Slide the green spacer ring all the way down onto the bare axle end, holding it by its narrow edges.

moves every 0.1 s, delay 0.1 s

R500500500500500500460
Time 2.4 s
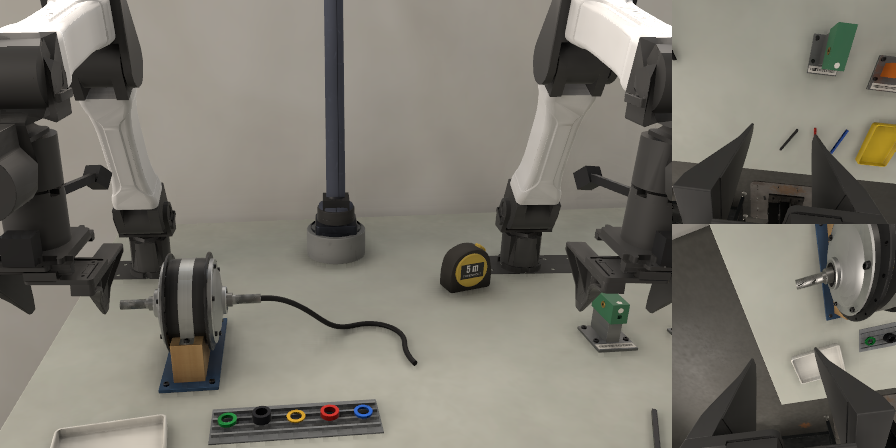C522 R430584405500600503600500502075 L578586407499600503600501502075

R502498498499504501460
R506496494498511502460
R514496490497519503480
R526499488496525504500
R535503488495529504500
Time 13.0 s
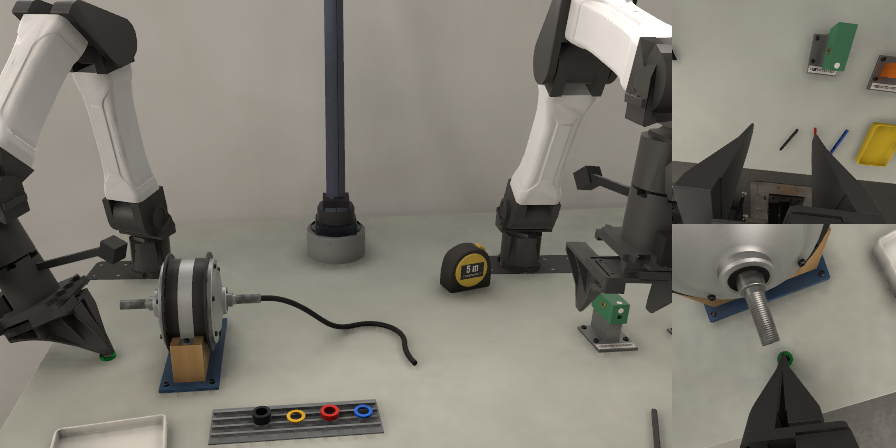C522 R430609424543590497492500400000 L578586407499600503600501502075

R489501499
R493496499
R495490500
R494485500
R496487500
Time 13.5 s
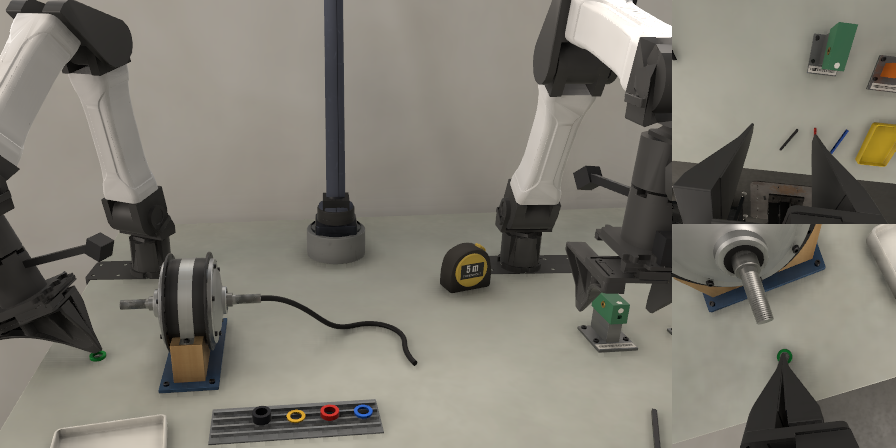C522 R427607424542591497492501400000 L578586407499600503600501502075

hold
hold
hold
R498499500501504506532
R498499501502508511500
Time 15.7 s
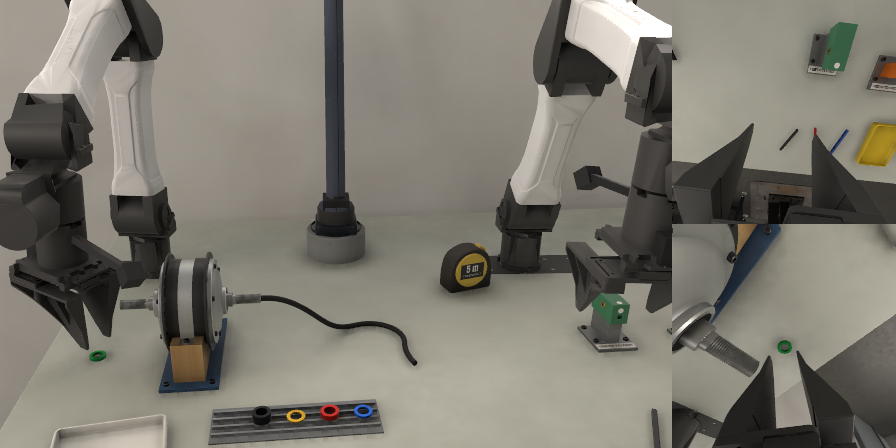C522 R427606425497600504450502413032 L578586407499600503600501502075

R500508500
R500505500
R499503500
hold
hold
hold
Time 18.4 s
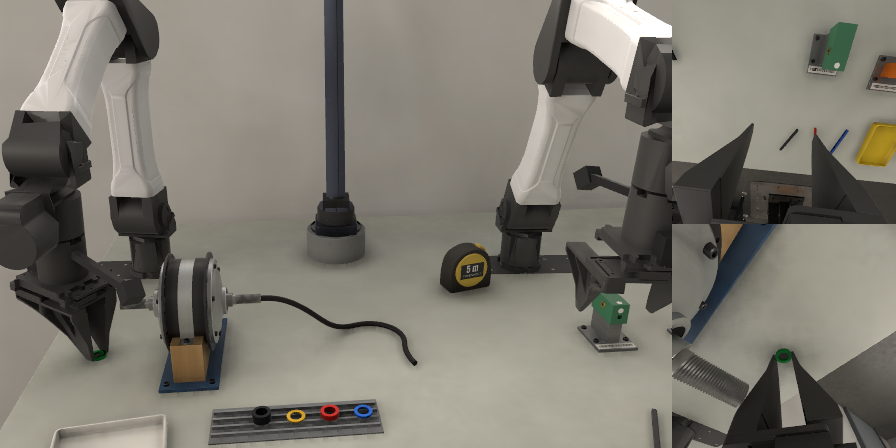C522 R426610425497600506450504413020 L578586407499600503600501502075

R497464495498485498500
R502462495498477496500
R505465498498472496500
R508467500498470495500
R509468500499471496500
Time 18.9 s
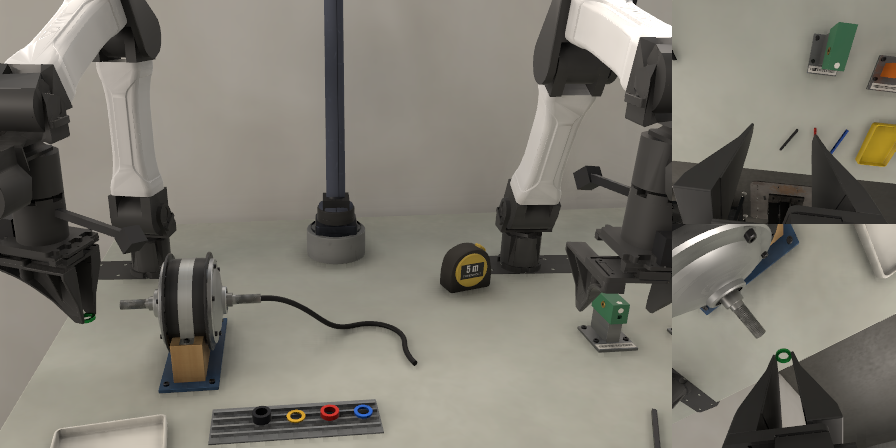C522 R426596423499600504470504405020 L578586407499600503600501502075

R510470500499477496500
R513475500499484498500
R514489500500492498500
R515502499
R510508500
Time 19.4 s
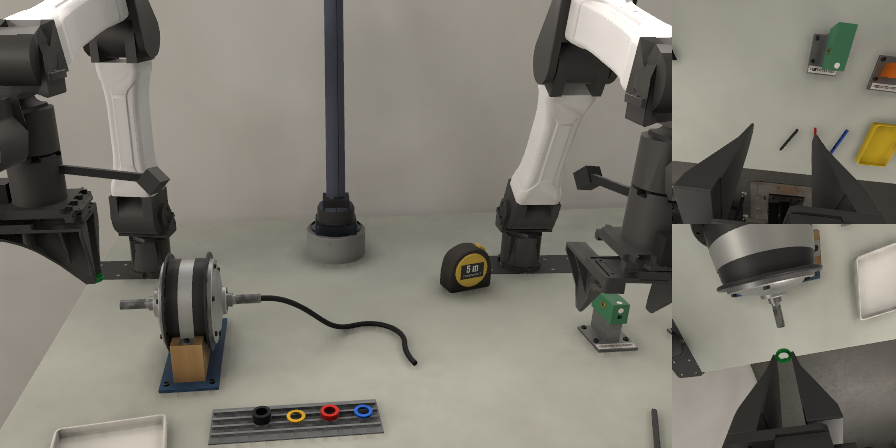C522 R431583423503600502508502400020 L578586407499600503600501502075

R505508501500499500500
R502506501
hold
hold
hold
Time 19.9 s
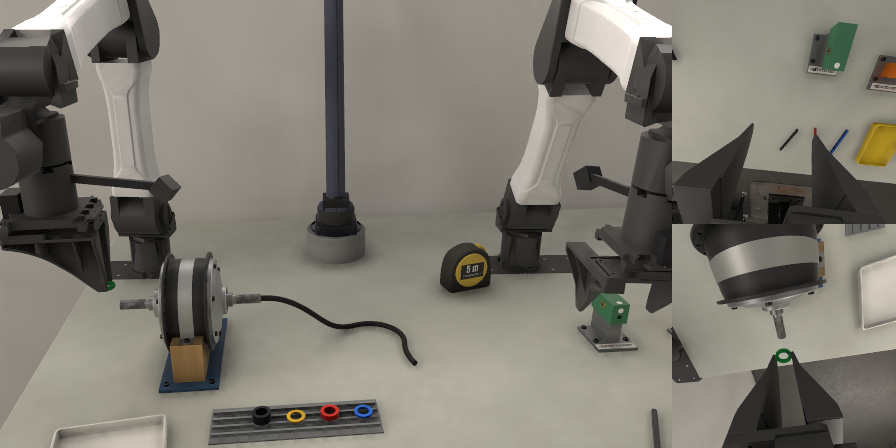C522 R433586423504600503509502400020 L578586407499600503600501502075

hold
R503505500500501500500
R505509501500502500500
R506510501
R505509501
R503508500
R502508500
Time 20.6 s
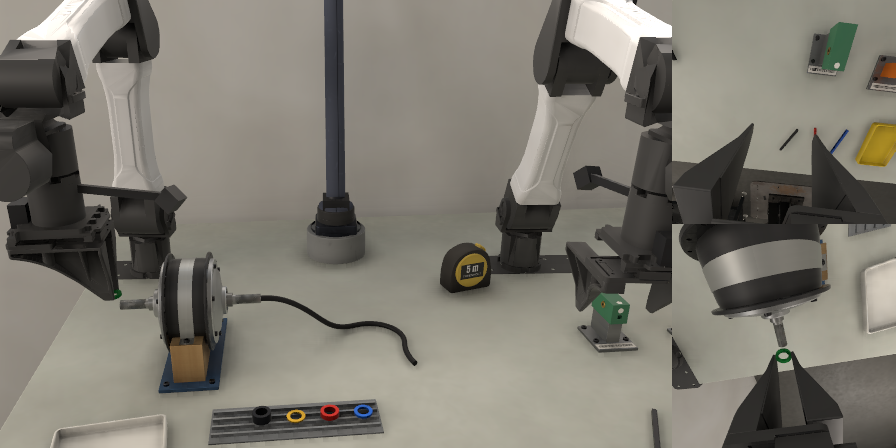C522 R435589424504600503507503400020 L578586407499600503600501502075

R501509500
R501509501
R502509502
R503508503
R504507502
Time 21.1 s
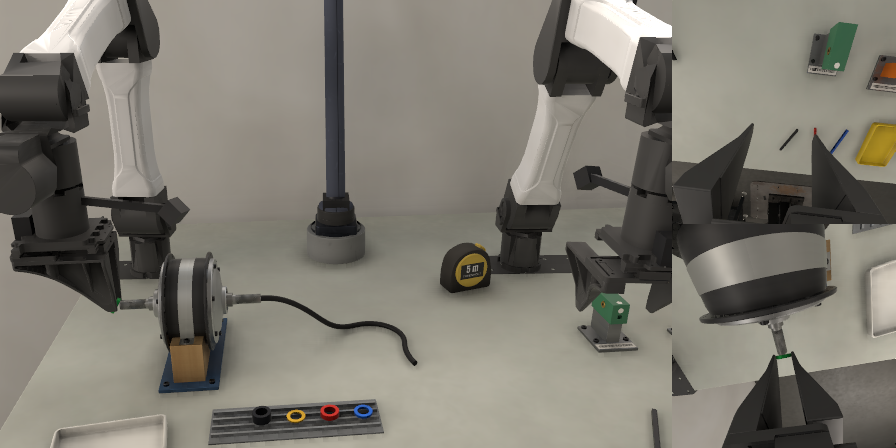C522 R435593424504600502507502400019 L578586407499600503600501502075

R504505502
R505503502
R506501502
R508499502
R509498501
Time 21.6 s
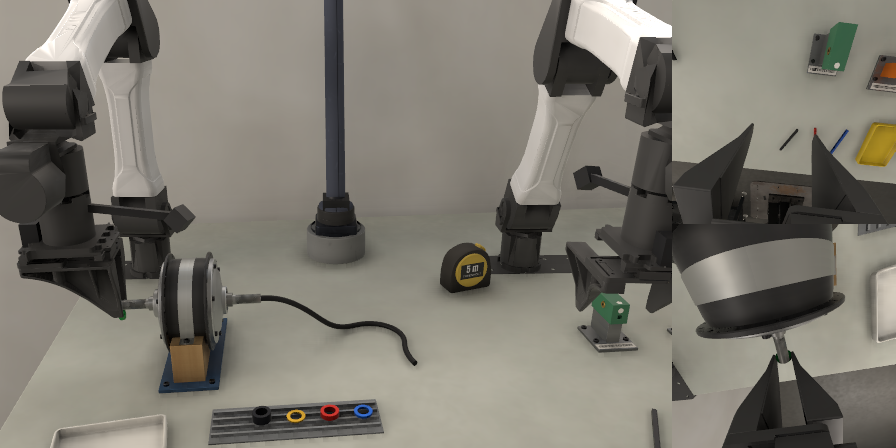C522 R437594424503600503507502400019 L578586407499600503600501502075

R508497501
R505497500
hold
hold
R493499499
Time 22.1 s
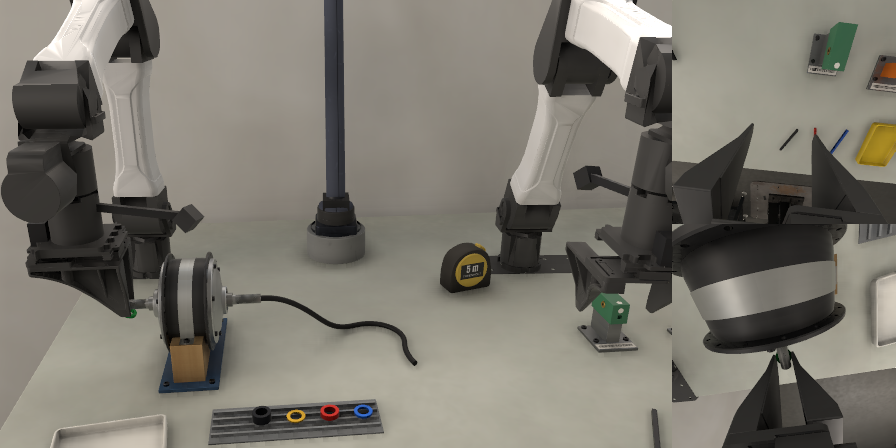C522 R438594424503600503507503400019 L578586407499600503600501502075

R483500499
R480498498500500496500
R482493497500501491500
R488485496501501487500
R493478497501501483500
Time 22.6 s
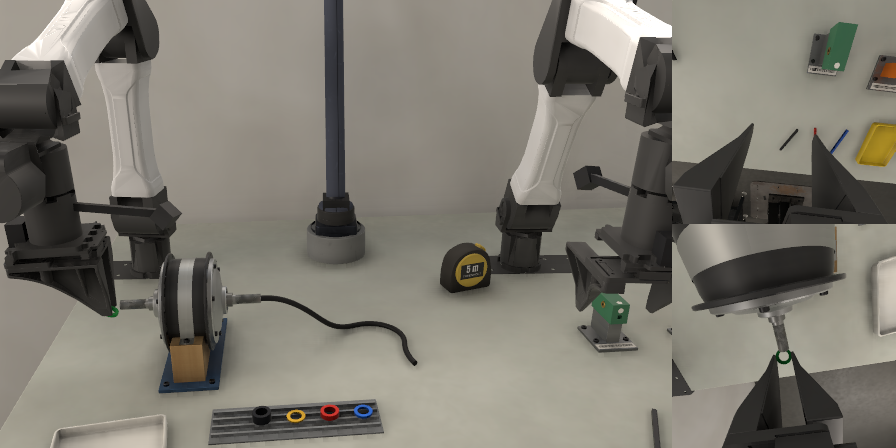C522 R432594424508600503507502400019 L578586407499600503600501502075

R501477499501500482500
R506481500501500483500
R510491501501500488500
R510500501
R507506501
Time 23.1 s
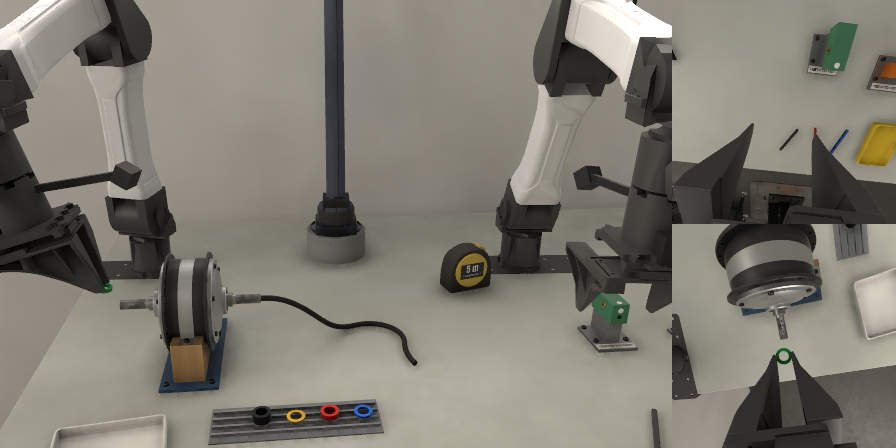C522 R433585424532595505507502400019 L578586407499600503600501502075

R506508501
R505506501500500499500
R504503501
hold
R502500501
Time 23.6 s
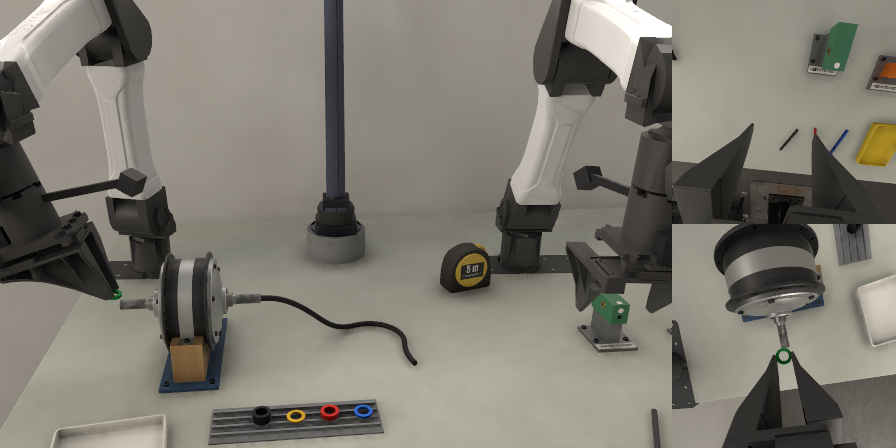C522 R435588424534594505507502400019 L578586407499600503600501502075

hold
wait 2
R503499498
R505499497
R505501497
R504503497
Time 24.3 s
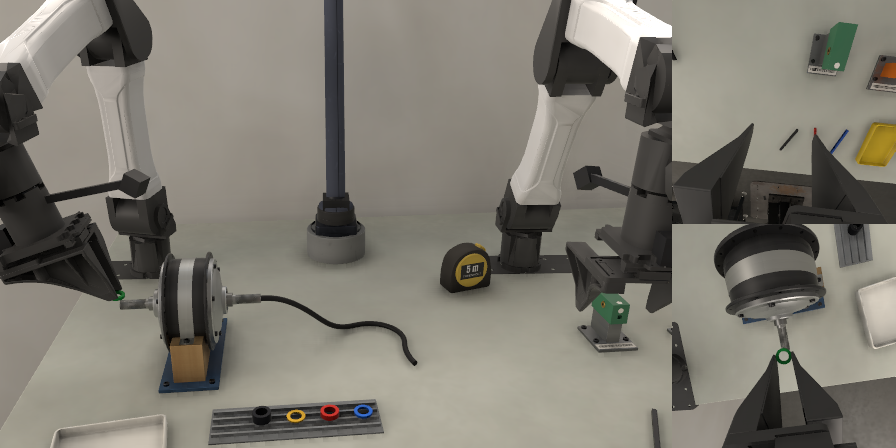C522 R436588424534594505507503400019 L578586407499600503600501502075

R502505498
R502506499
hold
R502503500501500499500
hold
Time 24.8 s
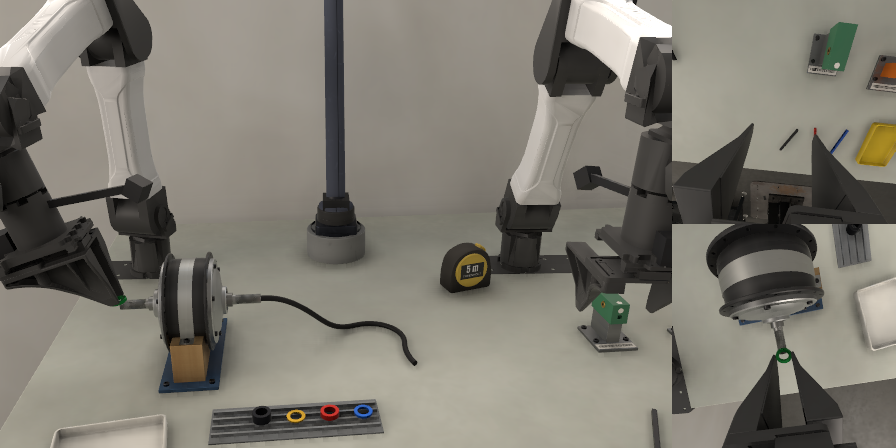C522 R436590423534594504507502400019 L578586407499600503600501502075

R501502500
hold
R502504501
R501507501
R502509502
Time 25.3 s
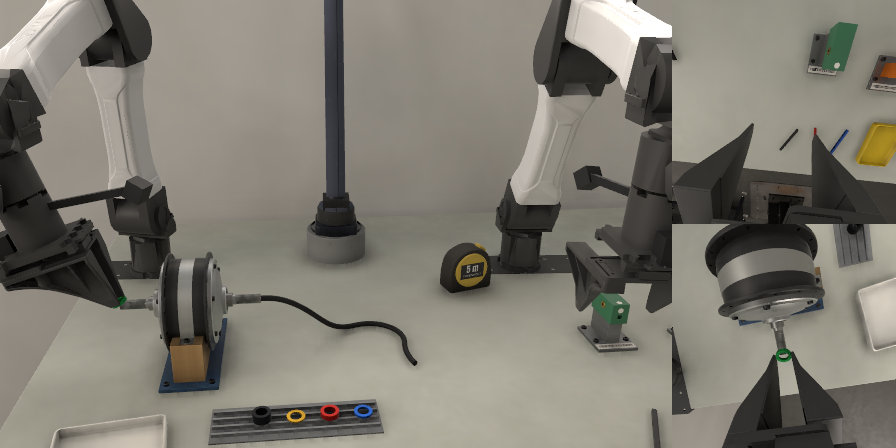C522 R436590423534594504507502400019 L578586407499600503600501502075

R503508502
R503509502
R504509502
R505508502
R507505502
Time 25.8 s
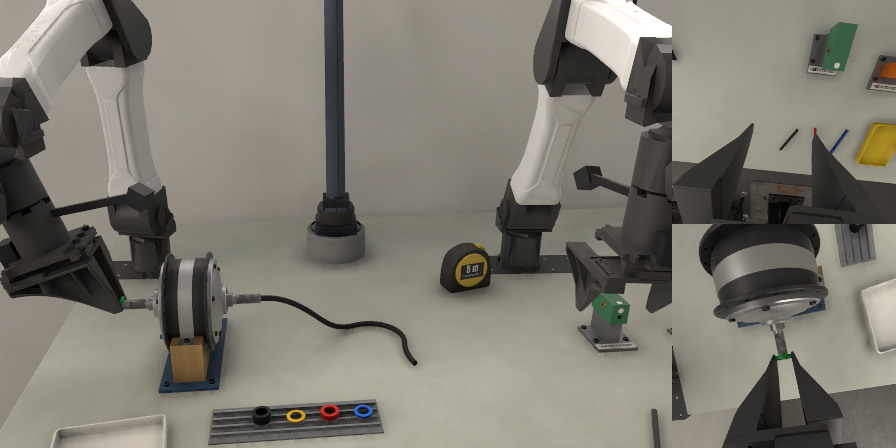C522 R437592423535594504506502400020 L578586407499600503600501502075

R510502502
R512499501
hold
hold
R508498500
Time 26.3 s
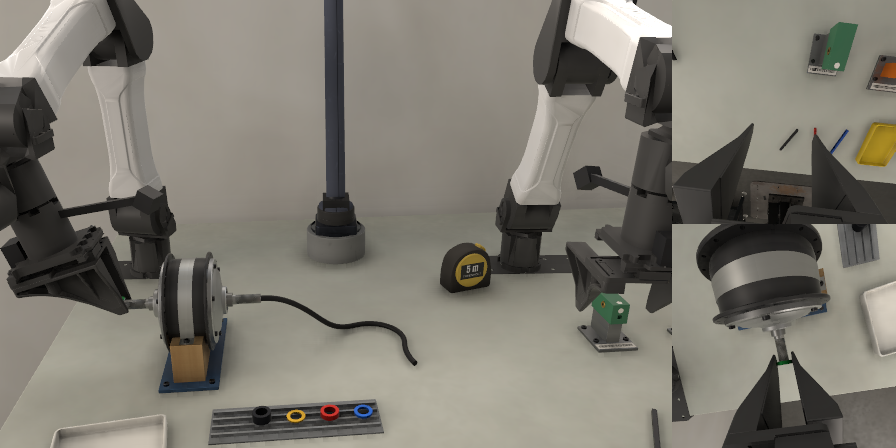C522 R439593424533594505506503400020 L578586407499600503600501502075

R508498500
R507499500499499498496
R506500500
R505502501500499497500
R505502501500499493500
R505503501501500488500
R506503501502500483500
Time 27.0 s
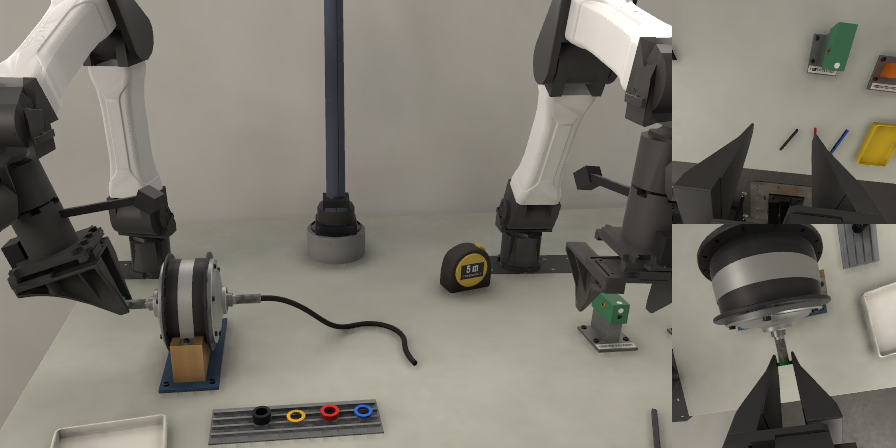C522 R438593423534594504506502400019 L578586407499600503600501502075

R507503501502500481500
R507503501502500481500
R507503501502500484500
R508503502502499489500
R508503503501499494500
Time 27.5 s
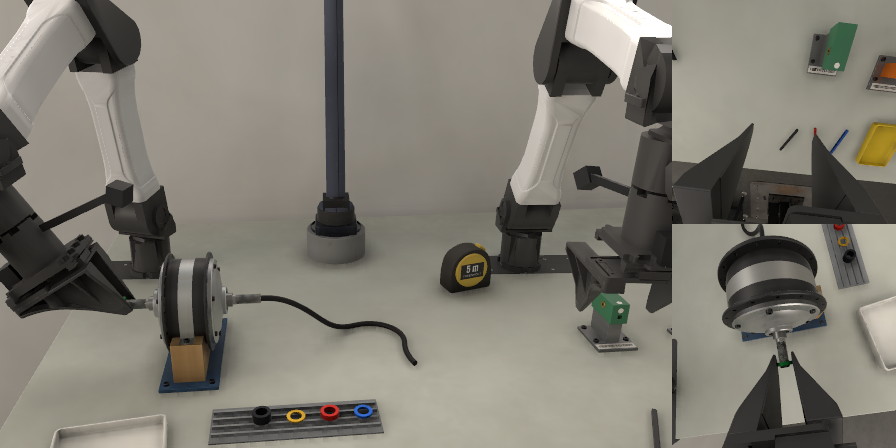C522 R440592423557582505506502400019 L578586407499600503600501502075

R507502502501500498500
R507502502
hold
hold
hold
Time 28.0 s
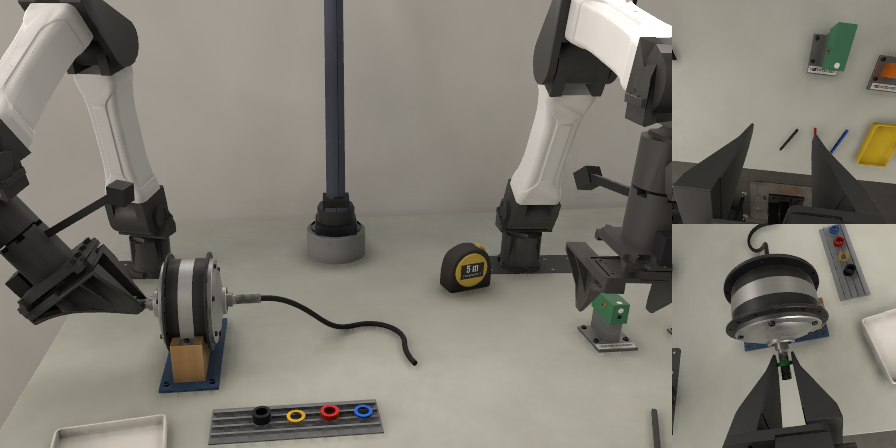C522 R443592424561579506507502400019 L578586407499600503600501502075

R501502501500500501510
R501502501500500501506
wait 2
R500501501
R497500501
R494499500
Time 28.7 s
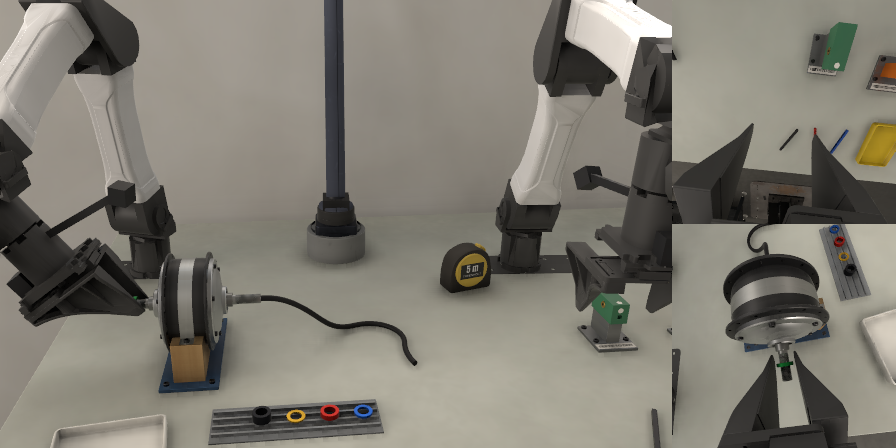C522 R443592424561579506506502400025 L578586407499600503600501502075

R493498500
R493499499
hold
hold
hold
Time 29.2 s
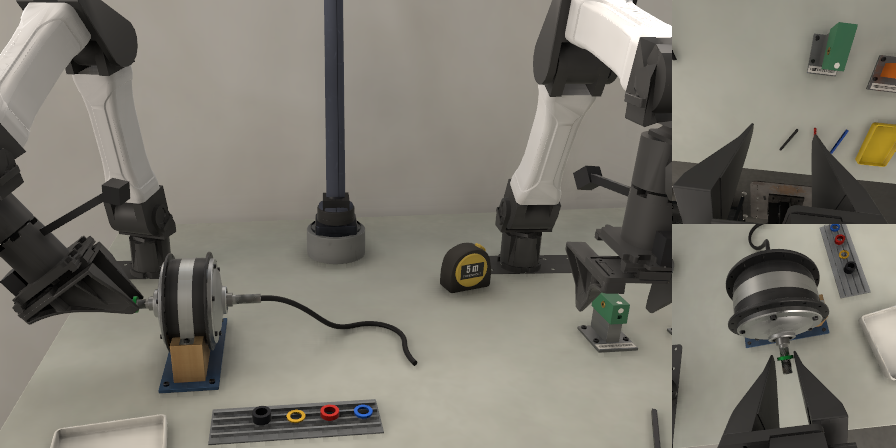C522 R441592424561579506507502400025 L578586407499600503600501502075

R498500499500499500497
hold
R499501500500500500497
R499501501501500500497
R499501501501500500497
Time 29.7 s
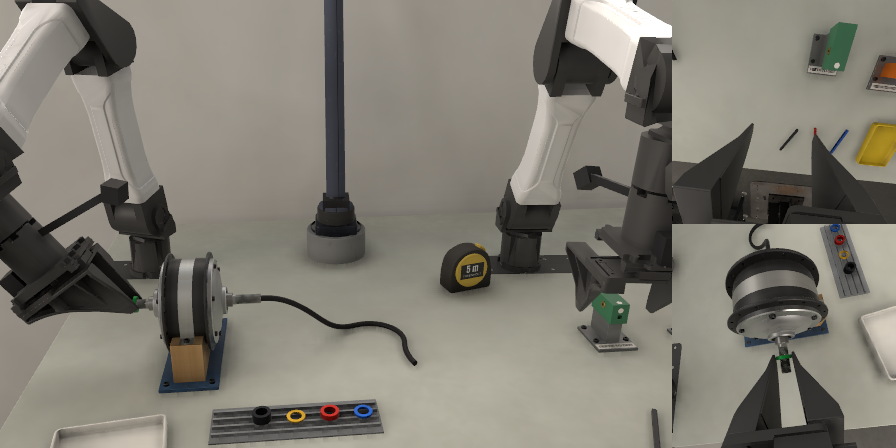C522 R441591423561579506507502400019 L578586407499600503600501502075

R499500501501500500497
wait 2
R500500501
R503501502
R506501502
R511501503
R514501504
R514502504
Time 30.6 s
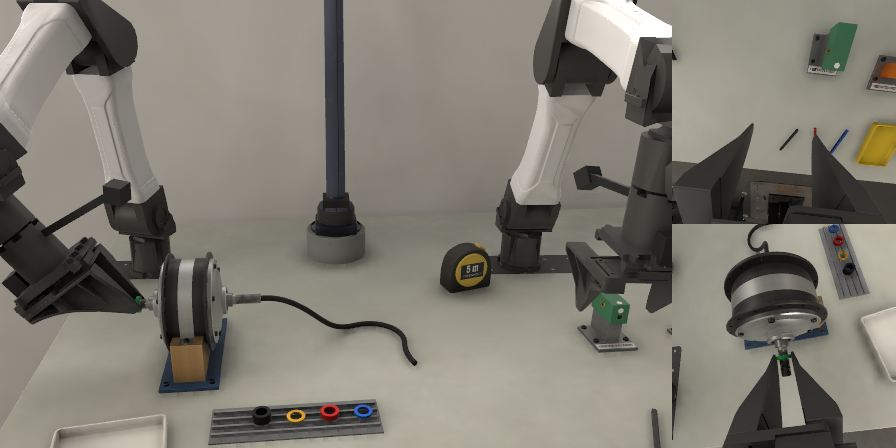C522 R443591424561579506507502400019 L578586407499600503600501502075

R511502503
R511501503
R512501503
R510501503
R508501503
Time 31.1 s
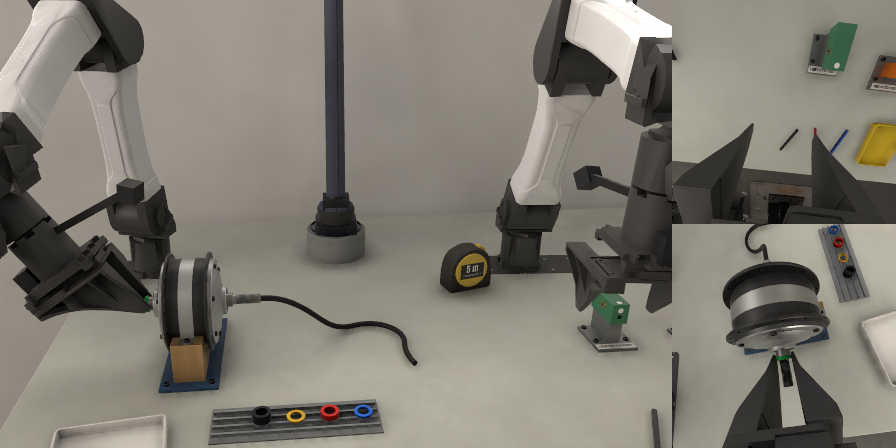C522 R445592424560580504506501400019 L578586407499600503600501502075

hold
hold
R506500502501498498519
R504500502
R503500502
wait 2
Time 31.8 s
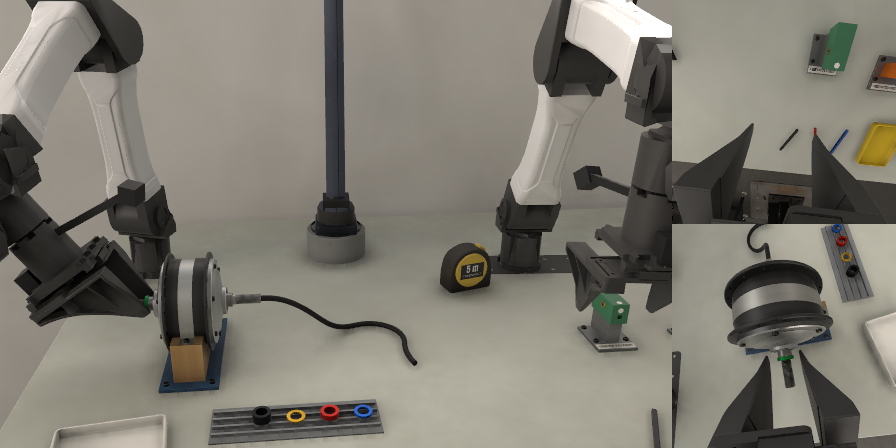C522 R445592425560580506507503400038 L578586407499600503600501502075

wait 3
R496492499500500500500
R489485498499500502500
R480476497499500504500
R475471496499500506500
R476470496499500506500
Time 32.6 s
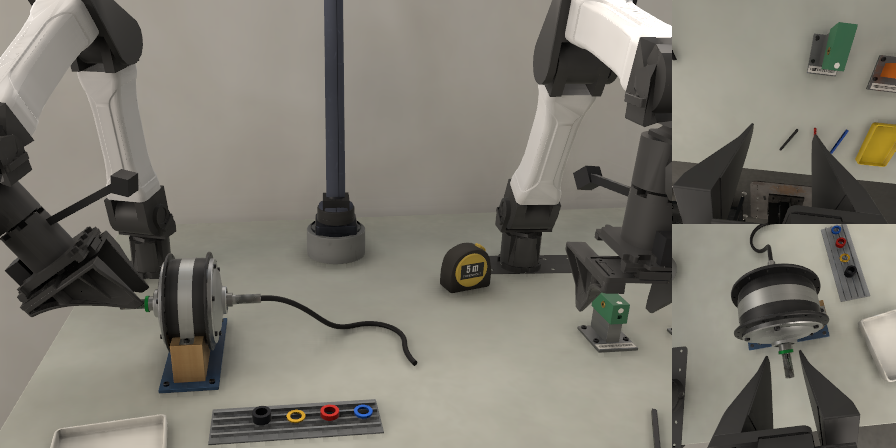C522 R442588424558581506507503400038 L578586407499600503600501502075

R482474497499499505500
R488482499
R492489499499500502500
hold
hold
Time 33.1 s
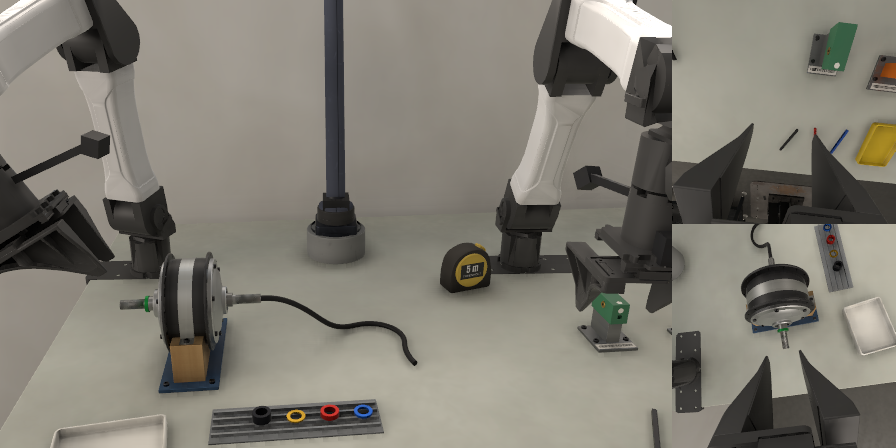C522 R434578423553585506507502400038 L578586407499600503600501502075

hold
hold
hold
hold
hold
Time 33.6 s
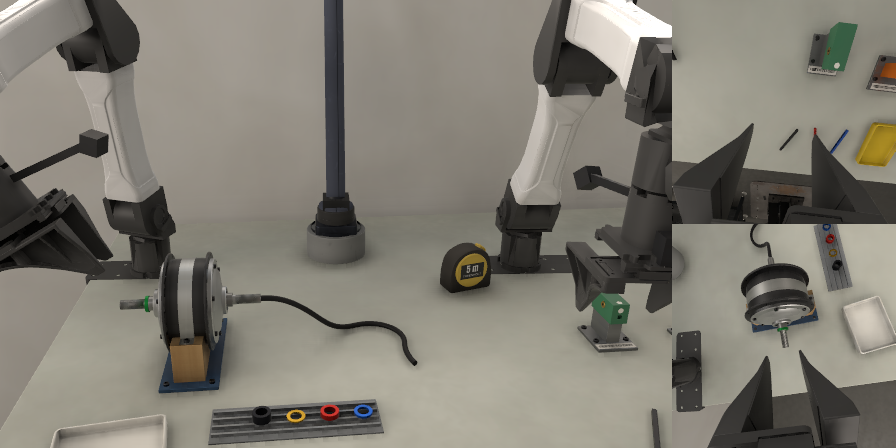C522 R434578423553585506507502400038 L578586407499600503600501502075

hold
hold
hold
hold
hold
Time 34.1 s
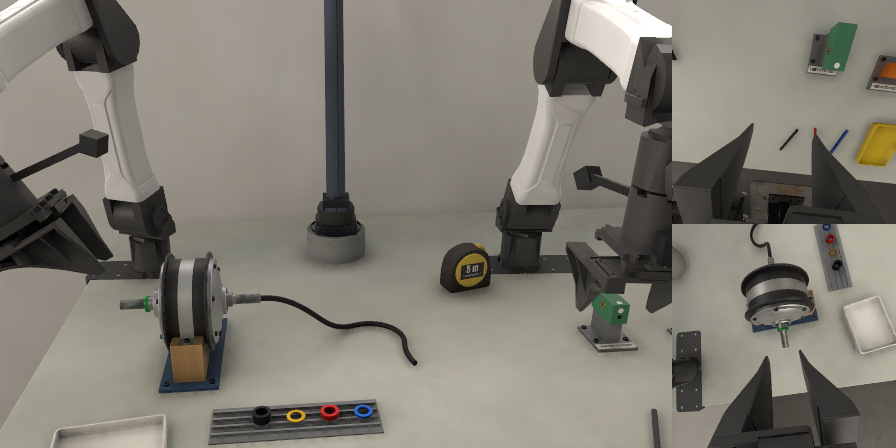C522 R434578423553585506507502400038 L578586407499600503600501502075

done
